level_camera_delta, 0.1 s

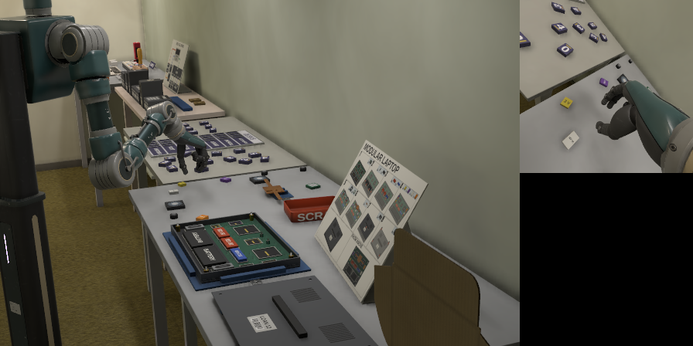R -244 629 2249, 0 100 0, 79 0 62, 36, tips 15 22 124, 23 72 125, 6 72 125, -10 40 66, -22 39 59. Base. Camera 704, -1 28 96, 100 4 0

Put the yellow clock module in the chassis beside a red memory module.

R465506539500500500501t500500500i500500500m500501500r500500500l500500500 B500500500
